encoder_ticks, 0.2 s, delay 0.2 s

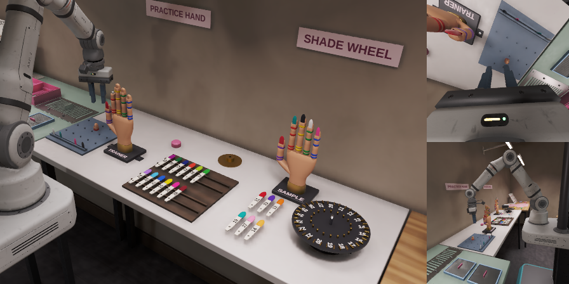R joints -26 29 102 0 49 -5, 538 228 954, 0 -1 -100, -52 86 0, 27. Torso joints 491. Base. Camera -358 -896 1558, 72 49 -49, 58 -82 4
1757,2377,3211,2044,2607,1988,27,491,0,0,2048

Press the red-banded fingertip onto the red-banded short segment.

1716,2498,3176,2045,2515,2283,27,491,0,0,2048
